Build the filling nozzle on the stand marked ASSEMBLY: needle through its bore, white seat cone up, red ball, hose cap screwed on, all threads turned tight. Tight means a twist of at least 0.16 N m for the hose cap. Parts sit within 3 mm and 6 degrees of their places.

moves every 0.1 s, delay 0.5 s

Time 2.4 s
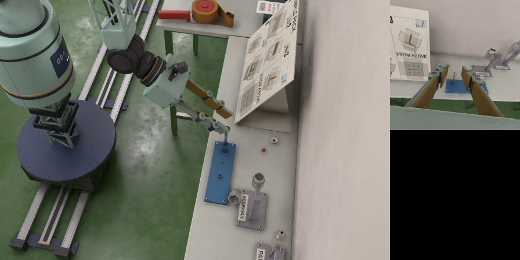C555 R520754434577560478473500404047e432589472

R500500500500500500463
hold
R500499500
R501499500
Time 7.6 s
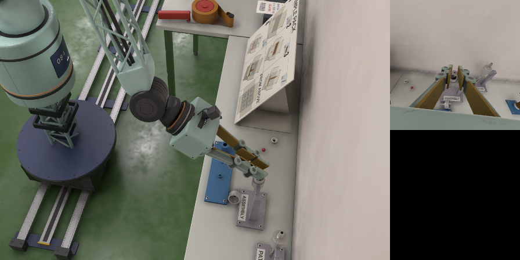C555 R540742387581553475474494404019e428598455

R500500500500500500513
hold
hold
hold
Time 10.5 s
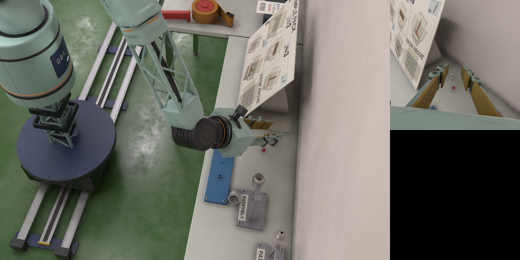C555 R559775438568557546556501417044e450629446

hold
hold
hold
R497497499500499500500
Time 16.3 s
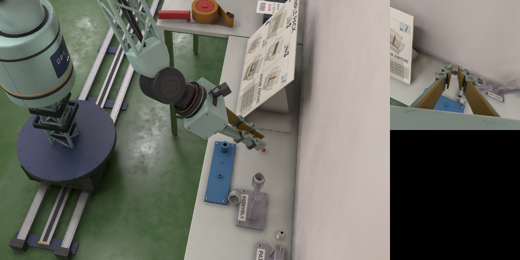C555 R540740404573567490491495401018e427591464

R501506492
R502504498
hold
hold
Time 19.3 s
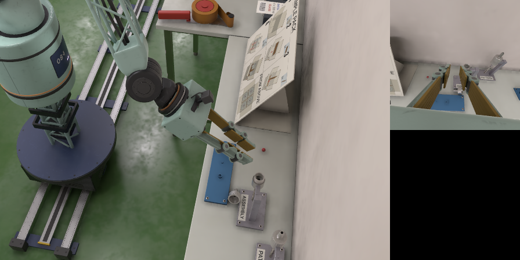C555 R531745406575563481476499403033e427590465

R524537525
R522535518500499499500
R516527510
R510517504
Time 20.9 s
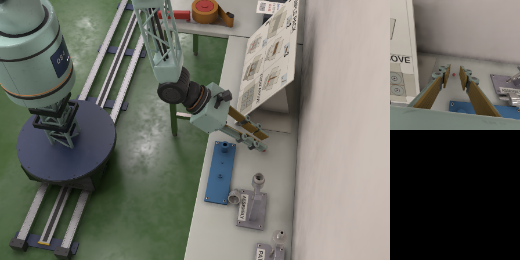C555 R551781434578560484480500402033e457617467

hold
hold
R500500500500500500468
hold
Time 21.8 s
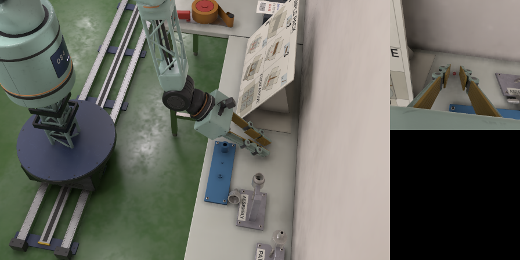C555 R553786433578560484479500402021e460622466

hold
R499494499
R498486496
R496475490
R495466484
R492460478
R491458472
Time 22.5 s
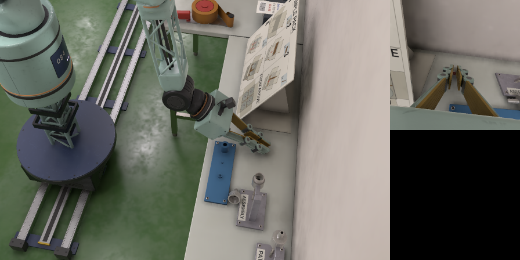C555 R553786433578560484479500402011e460621466

R491459469500501501500
R490460467500502501500
R490462465499506501500
R490463462498511500500
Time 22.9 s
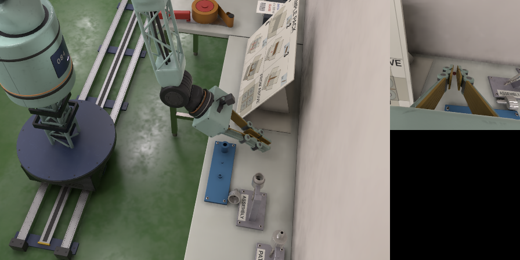C555 R551772427578560483479500402011e451611466

R491465462499515500500
R490468460499516499500
R491474459500513499500
R492481462500508499500
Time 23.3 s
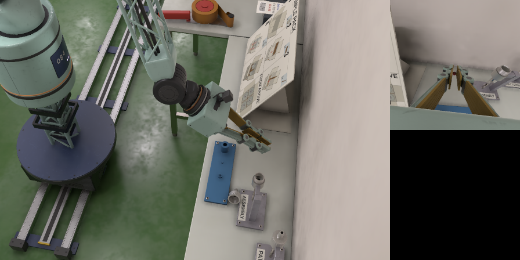C555 R546755413577561481476500403011e439599465

R494493471499504500500
R497504481499502500500
R499511490
R500512497
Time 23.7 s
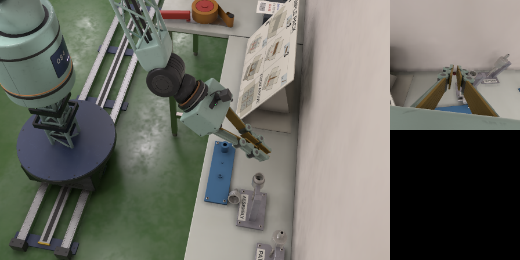C555 R542741396573560467458500409011e432592467

R500507501
R500503501
hold
hold
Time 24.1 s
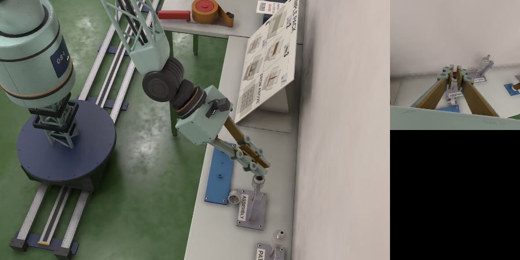C555 R540742387571561465455500411011e431594463

R500500500500500500514
hold
hold
hold
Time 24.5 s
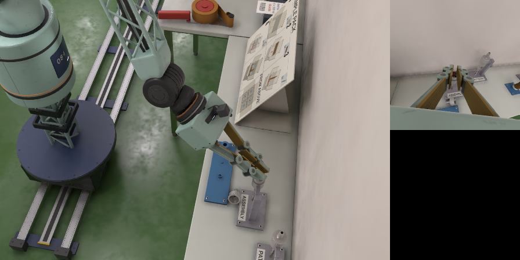C555 R540743387571560464455500411011e432595463

hold
hold
R497498503498496501522
R493497506496492502500
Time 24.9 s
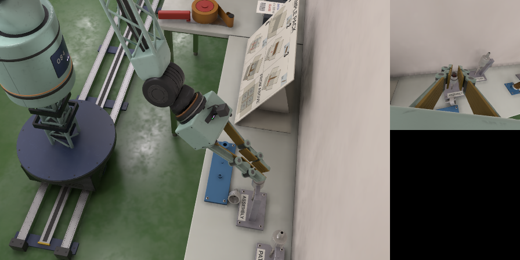C555 R540743387571560464455500411026e432595463

R487497510494485504500
R485501513493479506500
R483504514493476507500
R485505514493476507500
R486506513494476507500
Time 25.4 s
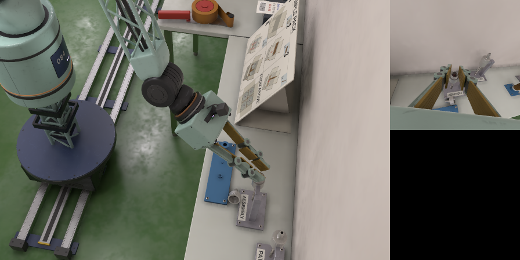C555 R539743388572560466460496409032e430594463

R488506512495476507500
R488507510496477508500
R488507510496478509500
R489508510495478510500
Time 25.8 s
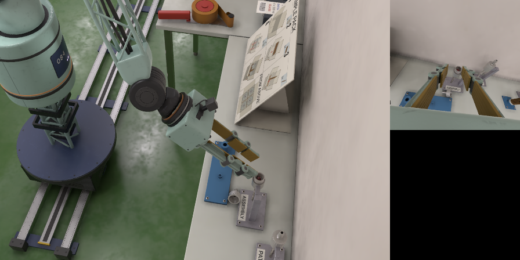C555 R532744395575564483495481402048e424592459

R490509509495479511500
R490510508495480512500
R490510508494481514500
R491511507494482515500
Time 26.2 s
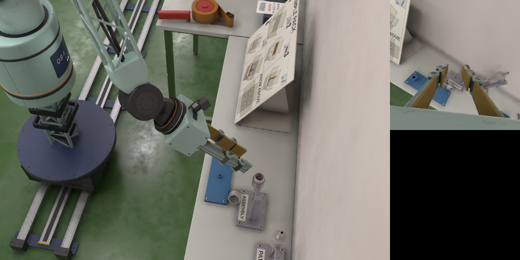C555 R528746399570571499525475406048e421593455

R493512506493483516500
R495514504491484517500
R497514503490485518500
R499515502488487519500
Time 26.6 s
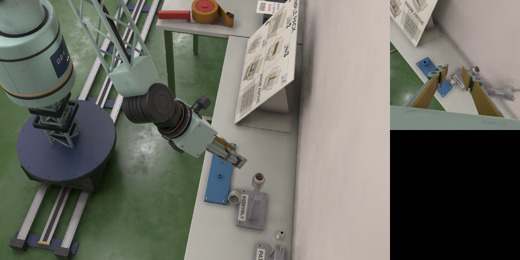C555 R523750403556582511555474421048e423595455

R500515499486488519500
R503514498485490519500
R504514496483491519500
R506515494481492518500
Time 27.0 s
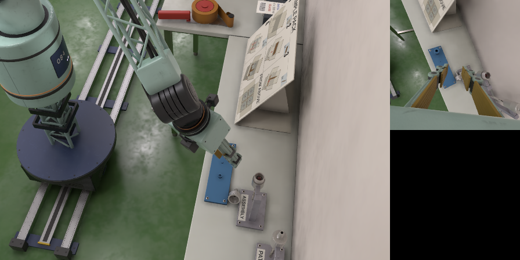C555 R521756405530595511579482442048e431598458

R508513493479493516500
R509512492478494515500
R511512491477494513500
R512512489476494512500
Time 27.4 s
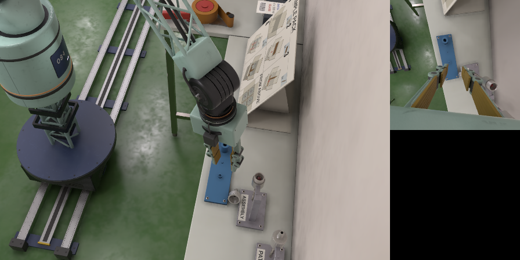C555 R521762404504600494590494458048e443603465

R513514488475494509500
R514515488475495507500
R511513490481496504500
R508511493488497502500
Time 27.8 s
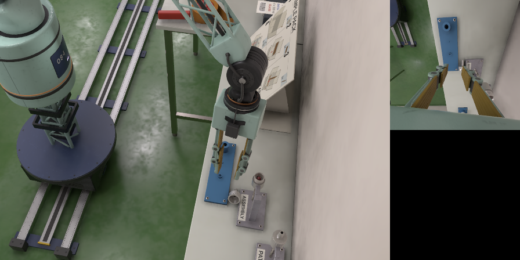C555 R524766400489595470594500466048e457611474

R503505496493498501500
hold
hold
hold
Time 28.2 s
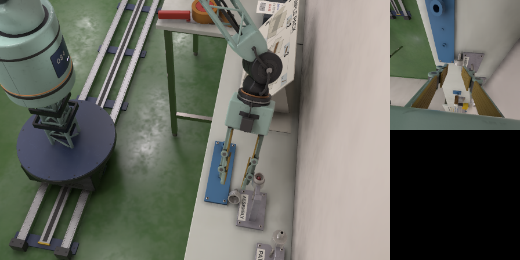C555 R529772395483580443596501472048e469621481

R500505499
R499510497
R499518495
R499522494
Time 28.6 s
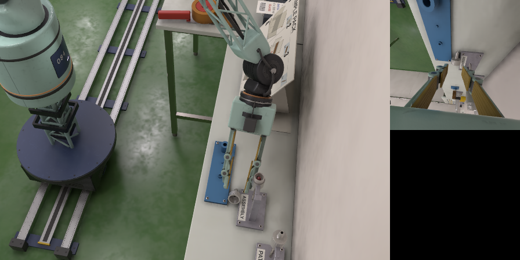C555 R530773394483577438596500474048e471624483

R499519495
R499513496
R499505498500499499500
hold
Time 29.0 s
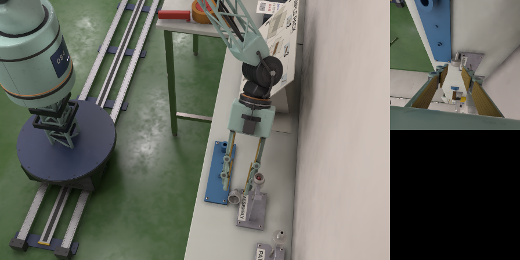C555 R530778393483577438596501474048e472626481

hold
hold
R500501500500500500477
hold
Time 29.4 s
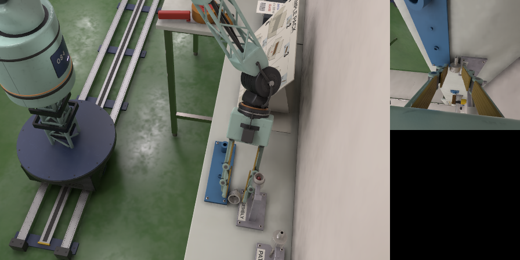C555 R529784392483577438597500474048e474631479

hold
hold
hold
hold
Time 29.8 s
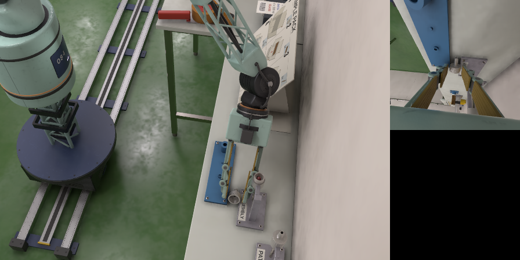C555 R529784392483577438597500474048e474630479

hold
hold
R500494500500495503500
R500487500500488506500
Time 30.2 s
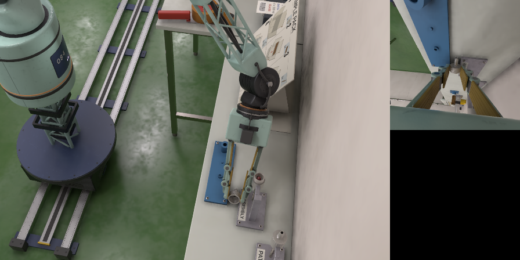C555 R529784392483577438597500474036e474630479

R499479501500477512500
R498474501499468518500
R496473502498463522500
R495474502496461525500
R495476501494461527500
R495478502492461528500
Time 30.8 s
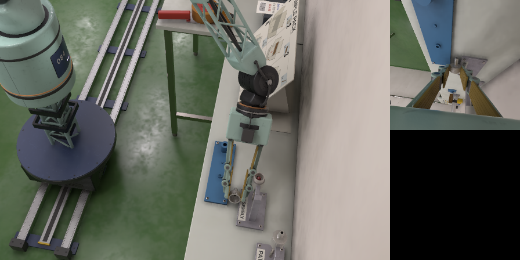C555 R529780392487576436599506487035e471625481

R495479502490462528500
R495479502489463528500
R495480502487465529500
R496480502485465530500
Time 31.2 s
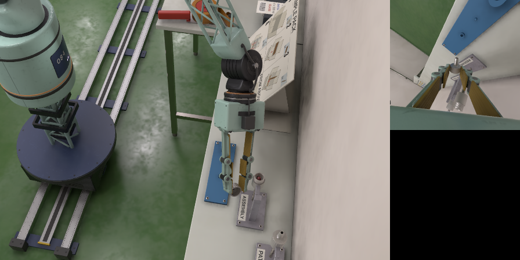C555 R527769392501570429583540540035e464613484

R497481502483466531500
R498480501481467531500
R501480501480469530500
R503480500479470530500
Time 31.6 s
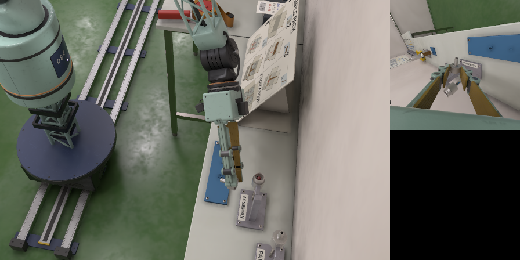C555 R525760393516562423526572564035e458605486

R508481499476471531500
R513482498475472531500
R518486496473474531500
R521490495472475530500
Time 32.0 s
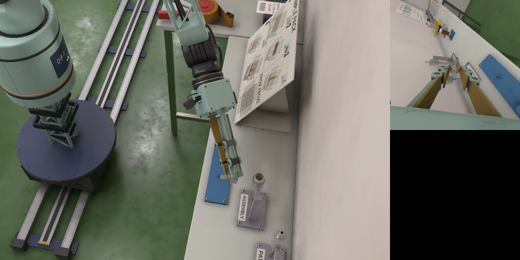C555 R524751394530552420460583539035e454600486

R524496494473478527500
R522502494475481524500
R516507495481486517500
R508509497488491510500
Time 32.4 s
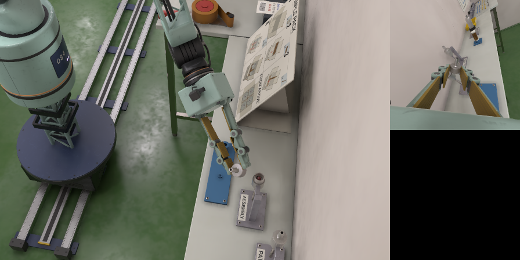C555 R528743393542541419419557487035e453600484

R503506499494496505500
R500503500
R499500500500500500500
hold
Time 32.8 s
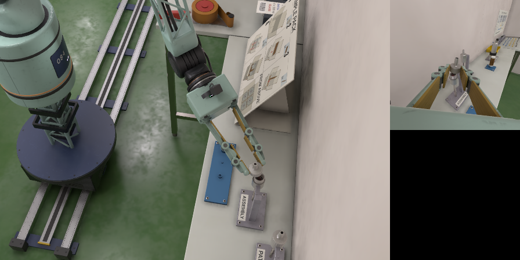C555 R538743391553530420416507446035e457608479

R500500500500499500500
hold
hold
R500503500
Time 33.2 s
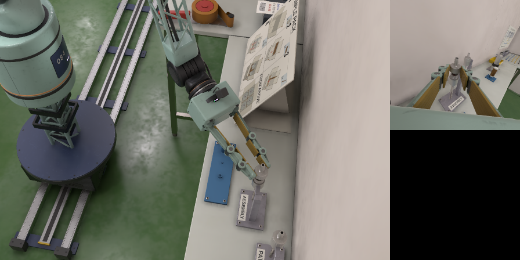C555 R539745391555528421418500443035e459610478

R500507500
R500509500
R500509500
R500509500
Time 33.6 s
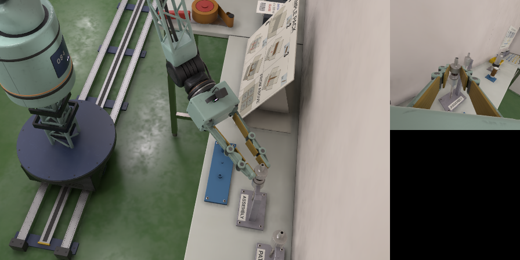C555 R539745391555528421418500442035e458610477

R501508500
R500505500
hold
hold
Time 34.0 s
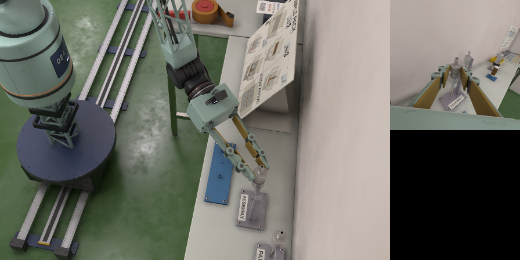C555 R539748391555528421418500442035e460613476

R500500501500500500521
hold
hold
hold
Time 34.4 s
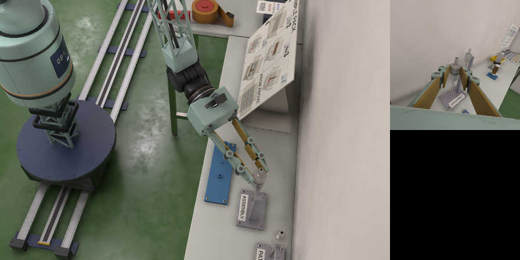C555 R539750391555527421418500442035e461615475

hold
hold
hold
hold
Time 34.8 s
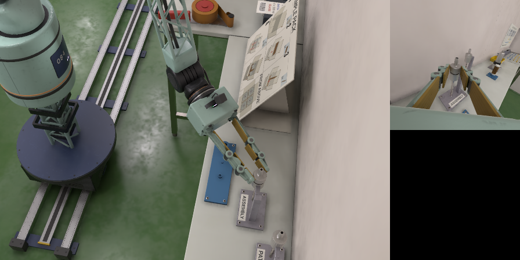C555 R539750391556527421418500442056e461615476

R498494502
R496488505499501501500
R494482508495506507500
R493482509491512513500
R493483510491517517500
R493485508492519518500
R494488508495520519500
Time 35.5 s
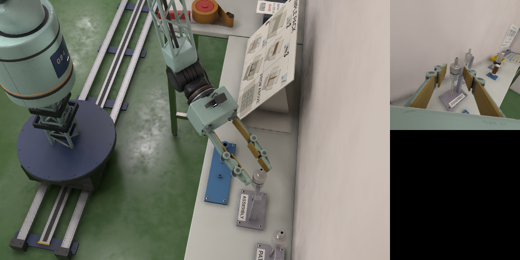C555 R538748392555527421418499443057e460612477

R493490507498520519500
R494489508502520518500
R494490507506519516500
R495491507510519515500
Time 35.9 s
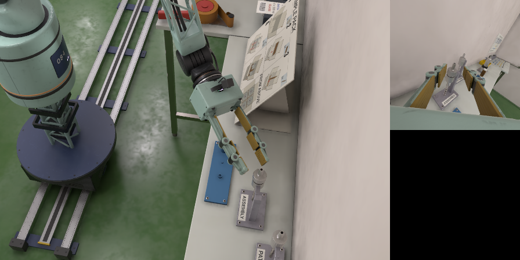C555 R535741395537527411412478457057e464609491

R495491507515517513500
R496491507520515510500
R494490506524512508500
R496491505527509505500
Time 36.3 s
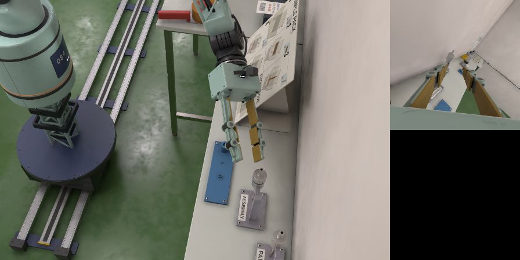C555 R532736398501534406414452482057e469610500

R498491503528505502500
R500491500529503499500
R504498495531500496500
R507505491532497494500
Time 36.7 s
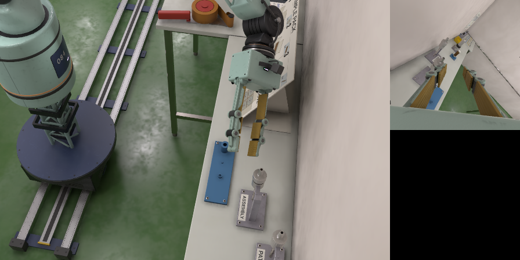C555 R530732401478551417419443487057e467608499

R508509488533494490500
R510510488533491487500
R512513484530490484500
R515518481525491483500
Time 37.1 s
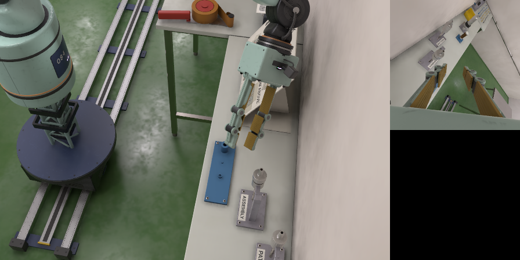C555 R530728402471578445419449470057e460605489

R518525475515495487500
R519528473
R515525481501500496500
R508517488
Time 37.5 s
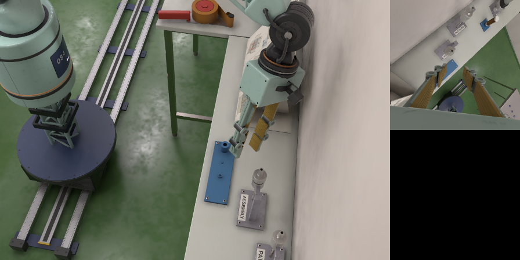C555 R534733397488598488420483443057e453609470

R503507494
hold
hold
hold
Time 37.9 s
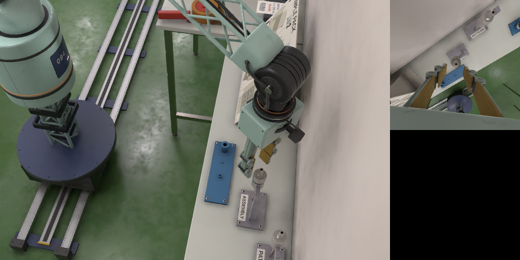C555 R541743388498600501422499438057e455623457

R500500500499500500468
hold
hold
hold
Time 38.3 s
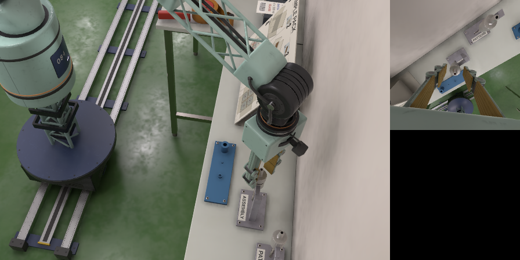C555 R542745386499600501422500438057e455624456

hold
hold
R500500500500504500500
R500500500500519500500
